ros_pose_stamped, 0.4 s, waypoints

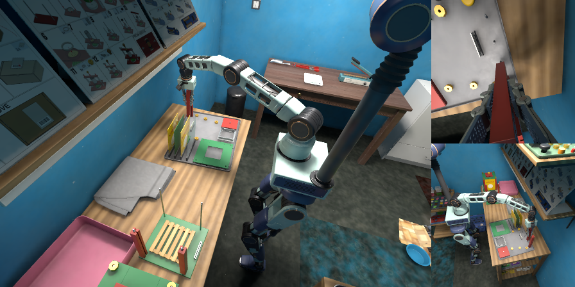R 661 -346 158, 1 -17 -99, 100 6 0, 21. Base. Camera 209 768 928, 16 -71 -68, -96 -28 7
pose: {position: {x: 0.6613, y: -0.3464, z: 0.1577}, orientation: {x: 0.682, y: 0.726, z: -0.058, w: 0.064}}
gripper: {position: 0.0214}
base: {forward: 0.0000, left: 0.0000, turn_left: 0.000}

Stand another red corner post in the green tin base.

pose: {position: {x: 0.5861, y: -0.2674, z: 0.2090}, orientation: {x: 0.528, y: 0.846, z: -0.053, w: 0.042}}
gripper: {position: 0.0086}
base: {forward: 0.0000, left: -0.0001, turn_left: 0.000}
